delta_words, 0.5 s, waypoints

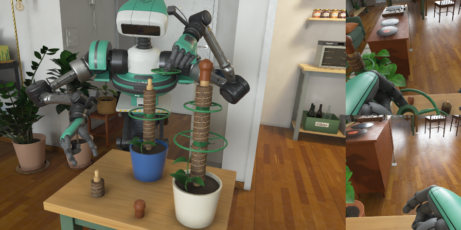R -267 396 777, 53 77 -37, -57 -1 -82, 43, tips 15 7 125, 15 86 125, 6 44 74, -10 40 66, -21 39 60. L -13 122 882, -49 87 -2, -1 1 100, 19, tips 15 -22 124, 16 -67 126, 7 -45 63, -10 -43 56, -22 -42 51. Base. Camera 516, 1 30 95, 100 -4 0

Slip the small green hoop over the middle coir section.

R right 0 tipaway 0 open 1t500500500i500500501m500500500r500500500l500500500 L left 58 down 7 away 9 cw 1 tipleft 1 close 15t501487497i502513497m500500500r500500500l500500500 B500500500
